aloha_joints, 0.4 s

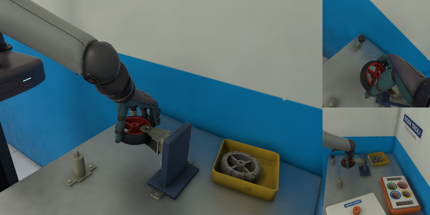R joints 40 56 56 99 -12 37 -75, 520 106 926, 0 0 -100, 15 99 0, 95, tips 16 -11 123, 21 99 125, 4 99 125, -12 95 122, -27 91 109. Torso joints 715. Base. Camera 812 -351 1286, -38 79 -48, 89 45 5
[0.700, 0.986, 0.978, 1.721, -0.201, 0.645, -1.311, 0.99, 0.016, -0.011, 0.123, 0.021, 0.099, 0.125, 0.004, 0.099, 0.125, -0.012, 0.095, 0.122, -0.027, 0.091, 0.109, 0.715, 0.000, 0.000, 0.000]

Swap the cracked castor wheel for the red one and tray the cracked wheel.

[0.685, 1.001, 0.972, 1.677, -0.204, 0.670, -1.315, 0.83, 0.015, 0.022, 0.127, 0.020, 0.079, 0.127, 0.004, 0.083, 0.125, -0.012, 0.092, 0.122, -0.027, 0.091, 0.109, 0.715, 0.000, 0.000, 0.000]
